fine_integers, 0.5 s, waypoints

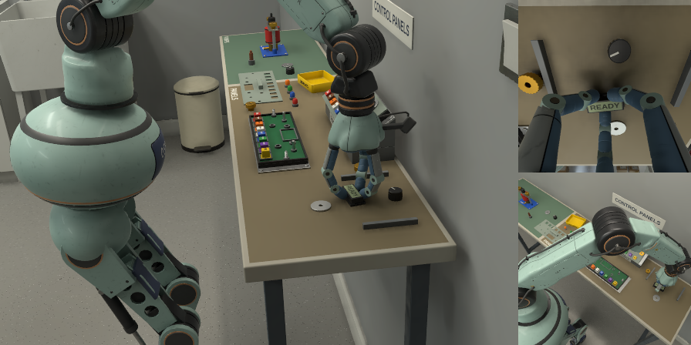R 448 -376 16, 0 0 -100, -50 -86 0, 21, tips 0 -17 144, 15 4 143, -20 13 146. Base. Camera 231 -1361 542, 4 90 -43, 99 -8 -7
44754,-37558,1641,-30315,8216,47,2135,0,-1680,14411,1490,420,14302,-2011,1264,14635,0,0,0

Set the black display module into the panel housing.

44717,-37567,2883,-30316,8216,45,675,0,-1117,14145,646,691,14130,-615,166,13936,-6,4,-1
